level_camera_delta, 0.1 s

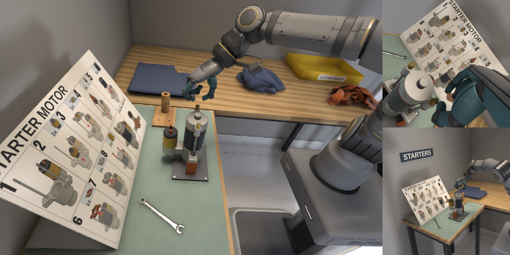R 53 307 439, 0 100 0, -96 0 -27, 10, tips 14 23 90, 15 54 91, 5 37 62. Base. Camera 516, 8 68 73, 99 -12 0

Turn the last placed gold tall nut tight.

R501508500500500500499t500500500i500501501m499500500 B500500500
